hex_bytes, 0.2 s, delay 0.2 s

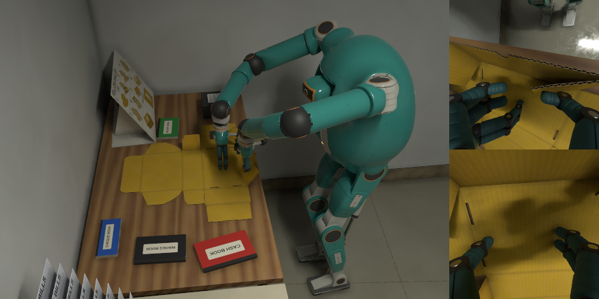R -43 1219 1490, 0 100 -1, 7 -1 -100, 101, tips 0 -60 145, 12 58 147, -12 58 147. L 42 1175 1417, -7 92 38, 19 39 -90, 47, tips 0 32 129, 12 -32 131, -12 -32 131. Base. Camera 1238, -2 62 78, 100 3 0

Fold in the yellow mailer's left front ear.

8008008008008008005208008008008008008008008008008157FB80A80B810803A15800800800800800800800800800800800800
